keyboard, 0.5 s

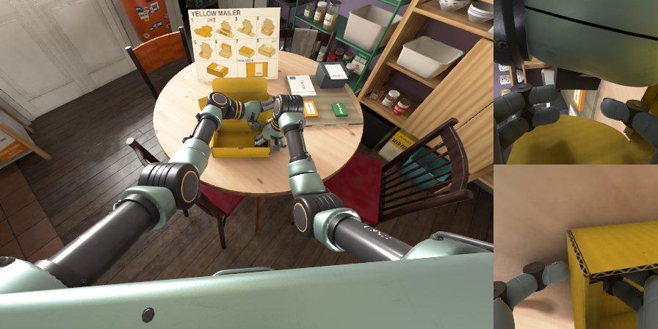R 81 628 481, -18 98 8, -98 -17 -2, 10, tips 0 -15 130, 12 13 129, -12 12 130. L 113 519 547, 90 38 22, -38 92 -6, 37, tips 0 31 129, 12 -23 130, -12 -22 130. Base. Camera 1394, 0 84 54, 100 0 0

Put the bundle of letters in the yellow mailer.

R> d1 r61 q1 z20 thumb 0 -8 0 index 0 8 2 middle 0 9 1 L> a43 r26 w3 k3 j8 x3 thumb 0 -20 0
